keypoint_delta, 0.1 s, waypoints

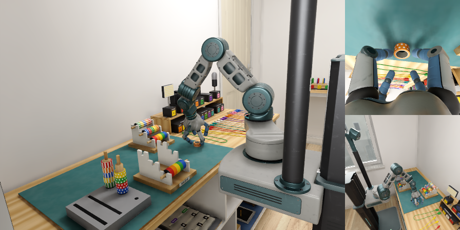R 108 465 1230, 22 88 41, -34 -33 88, 70, tips 0 -44 157, 45 0 157, 0 44 157, -44 0 158. Base. Camera 1294, -2 26 97, 100 7 0

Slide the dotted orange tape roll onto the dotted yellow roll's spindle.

R500506500498499503501502495t500500500i500500500m500500500 B500500500
